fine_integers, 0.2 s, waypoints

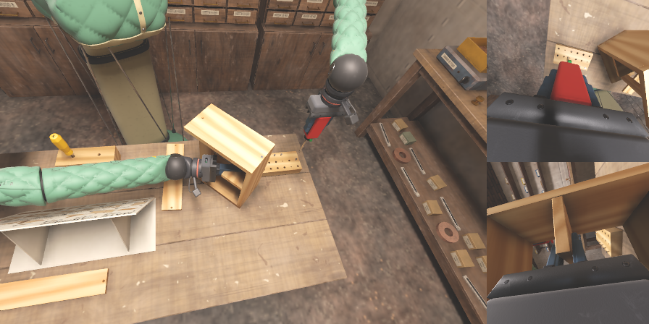R 677 107 158, 58 81 0, 0 0 -100, 15. L 736 346 311, 0 0 -100, -42 -91 0, 42. Base. Camera 950 -181 868, -35 39 -85, 58 80 13
67696,10679,15805,-15160,4856,-4873,1546,73617,34584,31068,-30657,6766,-10,4182,0,0,0

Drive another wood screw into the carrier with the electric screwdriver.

67643,10747,15818,-15158,4840,-4885,0,72651,38381,26984,-30637,6767,-23,3198,-2,4,0
